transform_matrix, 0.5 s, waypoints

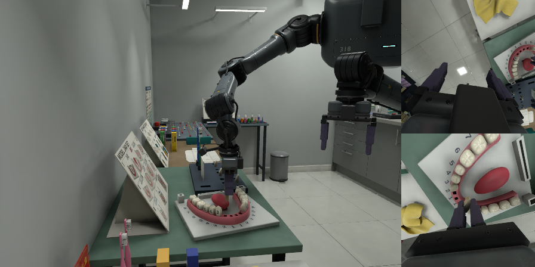R 477 -364 116, -1 1 -100, -89 -46 1, 15. L 462 -33 299, 0 0 -100, 0 -100 0, 94. Base. Camera 1256 -13 467, -85 -50 -18, -51 86 -1
right matrix: 0.461 -0.887 -0.011 0.477 -0.887 -0.462 0.008 -0.364 -0.012 0.006 -1.000 0.116; gripper: 0.015
left matrix: 1.000 0.000 0.001 0.462 0.000 -1.000 0.001 -0.033 0.001 -0.001 -1.000 0.299; gripper: 0.094
base: 0.000 0.000 0.000

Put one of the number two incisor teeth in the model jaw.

right matrix: 0.337 -0.942 -0.007 0.516 -0.942 -0.337 0.002 -0.353 -0.004 0.006 -1.000 0.086; gripper: 0.000
left matrix: 1.000 0.000 0.000 0.462 0.000 -1.000 0.000 -0.033 0.000 0.000 -1.000 0.299
